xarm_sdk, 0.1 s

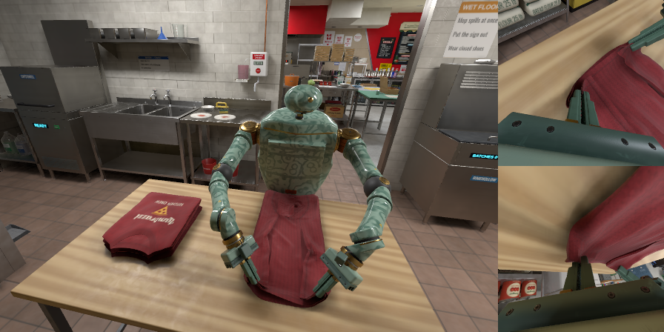R 735 -93 841, 34 57 -74, -83 55 4, 3. L 734 103 841, 34 -55 -76, -82 -57 4, 3. Base. Camera 1213 -24 1467, -88 -17 -43, -20 98 2
right.set_servo_cartesian([734.8, -93.4, 841.2, 176.8, 41.8, -125.5])
right.set_gripper_position(26)
left.set_servo_cartesian([734.4, 102.7, 840.7, 177.1, -40.3, -53.5])
left.set_gripper_position(26)
base.move(0.0, 0.0, 0.0)

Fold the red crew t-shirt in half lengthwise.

right.set_servo_cartesian([728.5, -94.2, 861.1, 180.7, 43.8, -122.8])
right.set_gripper_position(1)
left.set_servo_cartesian([729.6, 103.4, 860.6, 180.9, -42.3, -56.5])
left.set_gripper_position(8)
